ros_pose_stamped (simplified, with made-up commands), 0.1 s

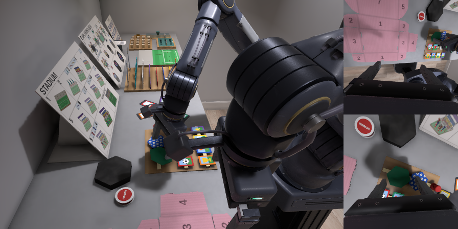R 478 45 58, 25 -4 -97, 44 -89 15, 80. L 383 372 254, 0 -26 -96, 0 -96 26, 110. Base. Camera 491 612 567, -6 -82 -57, -100 7 1
right_pose: {position: {x: 0.4783, y: 0.0454, z: 0.0582}, orientation: {x: 0.964, y: 0.234, z: 0.115, w: 0.050}}
right_gripper: {position: 0.0799}
left_pose: {position: {x: 0.3833, y: 0.3723, z: 0.2535}, orientation: {x: 0.991, y: -0.003, z: -0.002, w: 0.132}}
left_gripper: {position: 0.1100}
base: {forward: 0.0000, left: 0.0000, turn_left: 0.000}

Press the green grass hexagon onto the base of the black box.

right_pose: {position: {x: 0.4778, y: 0.0518, z: 0.0553}, orientation: {x: 0.949, y: 0.283, z: 0.129, w: 0.057}}
left_pose: {position: {x: 0.3834, y: 0.3720, z: 0.2536}, orientation: {x: 0.991, y: -0.003, z: -0.002, w: 0.132}}
base: {forward: 0.0001, left: -0.0001, turn_left: 0.000}
